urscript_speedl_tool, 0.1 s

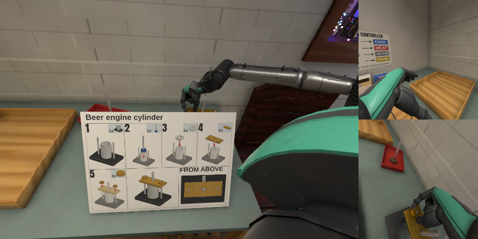R 69 415 545, 2 100 -1, -65 2 76, 3, tips 1 33 124, 29 58 125, 7 44 71, -9 40 63, -21 40 57. L -479 351 85, -9 67 73, 87 41 -27, 96, tips 15 12 123, 21 -106 124, 4 -106 125, -13 -107 122, -28 -104 102. Base. Head -41 37. Camera 555, 4 65 75, 100 -6 0

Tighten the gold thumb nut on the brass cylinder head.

speedl(in_tool([0.000, 0.000, 0.000, 0.00, 0.00, 0.00]), a=5) # right
rq_move(255) # right
set_thumb([0.000, 0.000, 0.000]) # right
set_index([-0.016, 0.006, 0.003]) # right
set_middle([0.000, 0.000, 0.000]) # right
set_ring([0.000, 0.000, 0.000]) # right
set_little([0.000, 0.000, 0.000]) # right
speedl(in_tool([0.000, 0.000, 0.000, 0.00, 0.00, 0.00]), a=5) # left
rq_move(0) # left
set_thumb([0.000, 0.000, 0.000]) # left
set_index([0.000, 0.000, 0.000]) # left
set_middle([0.000, 0.000, 0.000]) # left
set_ring([0.000, 0.000, 0.000]) # left
set_little([0.000, 0.000, 0.000]) # left
set_base([0.000, 0.000, 0.00])
set_head([0.00, 0.00])
